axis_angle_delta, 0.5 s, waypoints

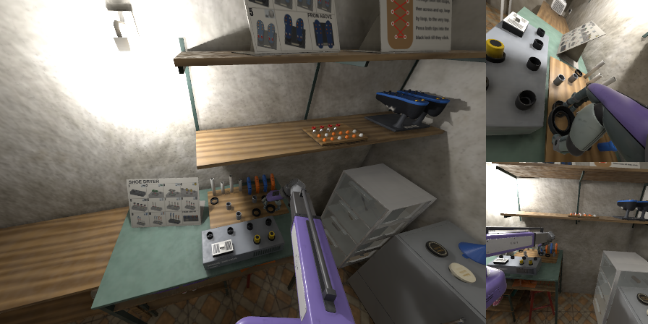R 658 27 122, 1 0 -100, 25 97 0, 53, tips 15 13 122, 23 82 124, 6 81 123, -8 30 73, -18 31 65. Base. Camera 43 174 922, 80 2 -60, 3 -100 0

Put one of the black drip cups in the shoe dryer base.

position: -7.3 1.6 1.1; rotation: -0.09 0.99 0.08 0.5; gripper: 3.6; thumb: 0.0 1.4 -0.2; index: -0.1 -0.6 -0.1; middle: 0.0 -0.8 -0.1; ring: 0.0 -0.2 -0.6; little: 0.1 0.0 -0.6
base: 0.0 0.0 0.0
